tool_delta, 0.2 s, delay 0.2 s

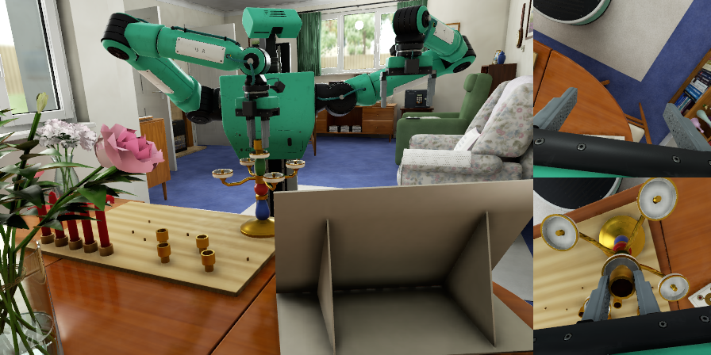R -28 168 987, 0 100 0, 84 0 -54, 29. L 380 83 1042, 0 100 0, 99 0 -10, 110. Base. Camera 427, -1 26 97, 100 5 0

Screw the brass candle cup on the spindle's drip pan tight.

R501500500500500500517 L500500500 B500500500
